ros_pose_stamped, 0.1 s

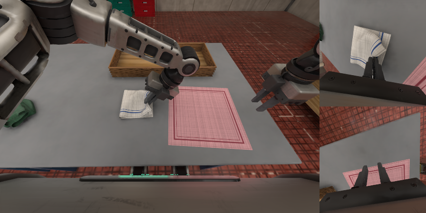R 326 -345 871, 0 0 -100, -100 6 0, 29. L 371 47 828, -3 58 -82, 5 -82 -58, 4. Base. Head 0 56. Camera 111 0 1173, 56 0 -83, 0 -100 0
right_pose: {position: {x: 0.3261, y: -0.3451, z: 0.8713}, orientation: {x: 0.686, y: -0.727, z: 0.002, w: 0.002}}
right_gripper: {position: 0.0286}
left_pose: {position: {x: 0.3707, y: 0.0470, z: 0.8283}, orientation: {x: -0.953, y: -0.027, z: 0.009, w: 0.302}}
left_gripper: {position: 0.0042}
base: {forward: 0.0000, left: 0.0000, turn_left: 0.000}
head: {pan: 0.000, tilt: 0.977}

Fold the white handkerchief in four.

right_pose: {position: {x: 0.3262, y: -0.3411, z: 0.8673}, orientation: {x: 0.686, y: -0.727, z: 0.002, w: 0.002}}
left_pose: {position: {x: 0.3714, y: 0.0332, z: 0.8495}, orientation: {x: -0.957, y: 0.019, z: 0.009, w: 0.290}}
left_gripper: {position: 0.0127}
head: {pan: 0.000, tilt: 0.975}
